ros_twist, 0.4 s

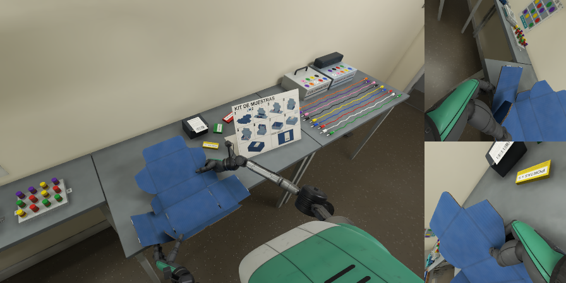R 678 -106 858, 8 98 -16, 81 -16 -57, 0, tips 16 42 123, 21 54 126, 3 51 123, -12 48 122, -27 50 110. L 447 152 854, 84 -51 -21, -35 -79 50, 96, tips 16 12 123, 21 -106 124, 4 -106 126, -13 -107 122, -28 -102 103. Base. Camera 114 196 1752, 57 -38 -73, -53 -85 3

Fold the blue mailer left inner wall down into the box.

right_twist: {linear: {x: 0.000, y: 0.000, z: 0.000}, angular: {x: 0.00, y: 0.00, z: 0.00}}
right_gripper: {position: 0.000}
right_thumb: {thumb_x: 0.000, thumb_y: 0.000, thumb_z: 0.000}
right_index: {index_x: -0.001, index_y: -0.002, index_z: -0.002}
right_middle: {middle_x: -0.001, middle_y: -0.002, middle_z: 0.001}
right_ring: {ring_x: 0.000, ring_y: 0.000, ring_z: 0.000}
right_little: {little_x: 0.000, little_y: 0.000, little_z: 0.000}
left_twist: {linear: {x: -0.013, y: 0.018, z: 0.012}, angular: {x: 0.38, y: -0.17, z: -0.47}}
left_gripper: {position: 0.096}
left_thumb: {thumb_x: -0.001, thumb_y: -0.012, thumb_z: 0.004}
left_index: {index_x: 0.000, index_y: 0.007, index_z: 0.002}
left_middle: {middle_x: 0.000, middle_y: 0.005, middle_z: 0.000}
left_ring: {ring_x: 0.000, ring_y: 0.004, ring_z: 0.000}
left_little: {little_x: 0.001, little_y: 0.003, little_z: 0.001}
cmd_vel: {linear: {x: 0.000, y: 0.000}, angular: {z: 0.000}}
